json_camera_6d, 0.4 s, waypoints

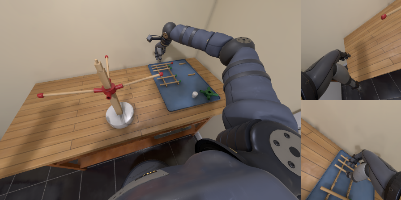R 61 -293 715, 4 64 77, -29 -73 62, 16, tips 15 31 124, 24 62 126, 6 62 125, -10 40 66, -21 39 60. L -519 132 243, 0 62 78, 42 71 -56, 96, tips 15 12 123, 21 -106 124, 4 -106 125, -13 -107 122, -28 -104 102. Base. Camera 507, 0 -62 -78
{"right": {"position": [0.061, -0.293, 0.715], "rotation": [-0.957, 0.246, -0.152, -0.286, -0.727, 0.625], "gripper": 0.016, "thumb": [0.015, 0.031, 0.124], "index": [0.024, 0.062, 0.126], "middle": [0.006, 0.062, 0.125], "ring": [-0.010, 0.040, 0.066], "little": [-0.021, 0.039, 0.060]}, "left": {"position": [-0.519, 0.132, 0.243], "rotation": [0.908, -0.329, 0.261, 0.420, 0.711, -0.565], "gripper": 0.096, "thumb": [0.015, 0.012, 0.123], "index": [0.021, -0.106, 0.124], "middle": [0.004, -0.106, 0.125], "ring": [-0.013, -0.107, 0.122], "little": [-0.028, -0.104, 0.102]}, "base": [0.000, 0.000, 0.000]}

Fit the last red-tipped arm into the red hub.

{"right": {"position": [0.101, -0.331, 0.829], "rotation": [-0.964, 0.207, -0.169, -0.264, -0.841, 0.473], "gripper": 0.016, "thumb": [0.015, 0.030, 0.124], "index": [0.024, 0.062, 0.125], "middle": [0.006, 0.062, 0.125], "ring": [-0.010, 0.040, 0.066], "little": [-0.021, 0.039, 0.060]}, "left": {"position": [-0.519, 0.132, 0.243], "rotation": [0.908, -0.328, 0.261, 0.420, 0.710, -0.565], "gripper": 0.096, "thumb": [0.015, 0.012, 0.123], "index": [0.021, -0.106, 0.124], "middle": [0.004, -0.106, 0.125], "ring": [-0.013, -0.107, 0.122], "little": [-0.028, -0.104, 0.102]}, "base": [0.000, 0.000, 0.000]}
